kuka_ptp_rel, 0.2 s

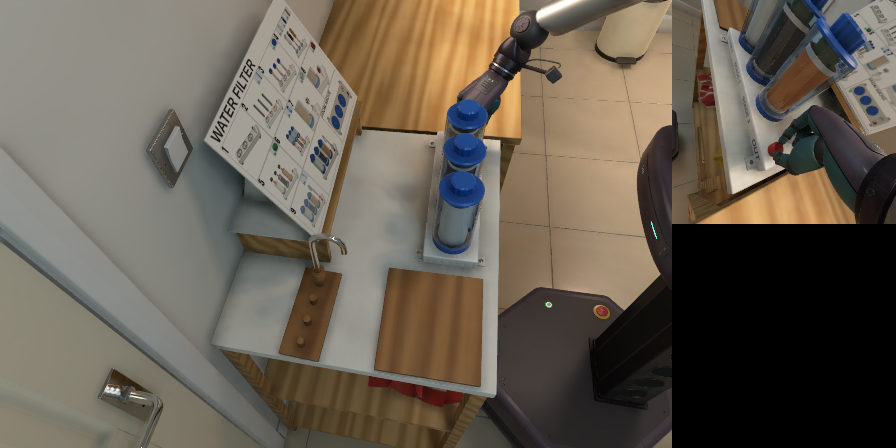R joints 92 78 52 92 -22 41 -96, 400 -289 60, 6 3 -100, 67 74 6, 4, tips 15 33 124, 16 61 126, 6 44 74, -10 40 66, -21 39 59. Torso joints 802. Base. Camera 484 547 868, 19 -54 -82, -98 -20 -9

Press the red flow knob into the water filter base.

PTP_REL {A1 -0.26, A2 0.49, A3 -0.25, A4 -0.26, A5 -0.14, A6 -0.29, A7 -0.14}
GRIP(4.4)
